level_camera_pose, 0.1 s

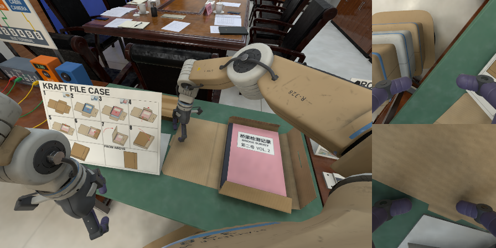R -38 556 423, -22 96 -18, 33 -10 -94, 51, tips 0 -34 133, 0 34 134. L -189 403 98, 2 100 0, -38 1 92, 52, tips 0 34 133, 0 -34 133. Base. Head -23 49. Camera 562, 0 75 66, 100 0 0
R490639356478596482533490406051t500500500i500500500 L453601275502600500462501592052t500500500i500500500 B500500500 E500500

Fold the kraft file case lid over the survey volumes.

R492639355478596481533489406052t500499501
